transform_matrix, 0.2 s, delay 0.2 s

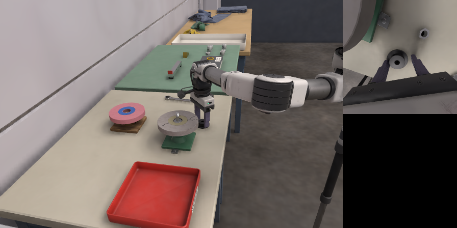R 717 -111 878, 1 0 -100, 52 -85 0, 59. Base. Camera 699 854 1467, 13 -86 -50, -99 -11 -7
matrix: 0.854 0.520 0.011 0.717 0.520 -0.854 0.002 -0.111 0.010 0.004 -1.000 0.878; gripper: 0.059
base: 0.000 0.000 0.000

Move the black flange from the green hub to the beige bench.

matrix: 0.854 0.520 0.021 0.717 0.520 -0.854 -0.012 -0.107 0.012 0.022 -1.000 0.900
